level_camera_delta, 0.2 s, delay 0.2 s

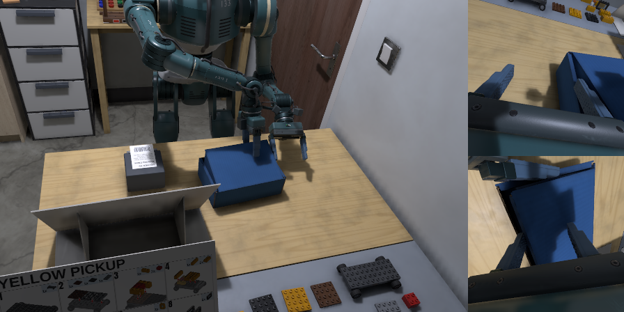R 154 807 965, 12 94 -32, 36 -34 -87, 67. L 295 834 975, 17 50 -85, -98 -3 -21, 100. Base. Camera 926, 8 66 75, 99 -12 0

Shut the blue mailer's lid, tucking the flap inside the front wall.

R500511497513499505499 L500515502506501497501 B500500500
